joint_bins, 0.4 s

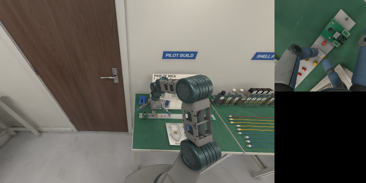R joints 53 -65 24 107 0 49 29, 532 -53 37, 0 0 -100, 96 -30 0, 20, tips 0 -20 158, 124 0 139, 0 19 157, -124 0 138. Torso joints 525. Base. Camera 24 151 707, 76 -11 -64, -15 -99 0

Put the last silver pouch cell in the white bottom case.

128 128 131 130 128 123 128 32 128 128 128 128 128 128 128 128 128 128 128 128 128 128 128 128
